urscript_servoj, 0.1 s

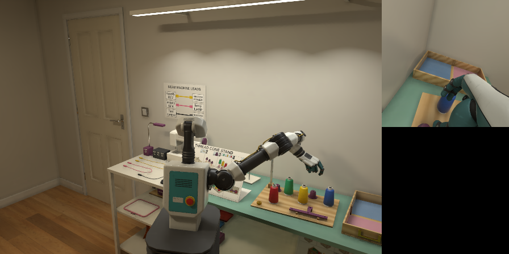R joints -17 128 65 -94 75 -61, 466 -677 182, 22 -27 -94, -52 -84 12, 47, tips 15 16 125, 24 77 126, 6 77 125, -10 40 66, -22 40 60. Torso joints 191. Base. Camera -1307 -326 912, 94 21 -26, 21 -98 -2
servoj([-0.2999, 2.2316, 1.1352, -1.6470, 1.3171, -1.0600])
rq_move(131)
set_thumb([0.015, 0.016, 0.125])
set_index([0.024, 0.077, 0.126])
set_middle([0.006, 0.077, 0.125])
set_ring([-0.010, 0.040, 0.066])
set_little([-0.022, 0.040, 0.060])
set_torso([0.191])
set_base([0.000, 0.000, 0.0000])

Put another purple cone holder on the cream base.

servoj([-0.3160, 2.1365, 1.1572, -1.6451, 1.2140, -1.1310])
set_thumb([0.015, 0.015, 0.125])
set_index([0.024, 0.078, 0.126])
set_middle([0.006, 0.078, 0.125])
set_little([-0.022, 0.040, 0.059])
set_base([0.000, 0.000, -0.0006])
